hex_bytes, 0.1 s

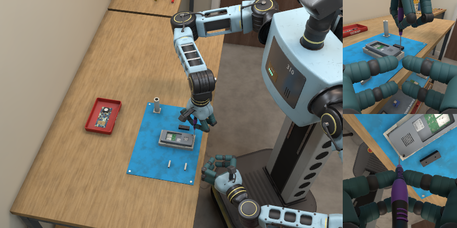R 94 1053 780, 1 100 3, -71 -1 71, 3, tips 18 -10 107, 19 9 108, -19 5 109, -19 -4 109. L 134 1059 647, -42 12 90, 91 0 42, 3, tips 19 10 109, 19 -10 109, -19 -10 109, -19 10 109. Base. Camera 1135, 0 79 62, 100 0 0

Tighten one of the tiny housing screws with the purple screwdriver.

7FB7EF8038067FC8F2FFF800800800800800800800800800800800800800800800800800800F88800800800800800800800800800800800800800800800
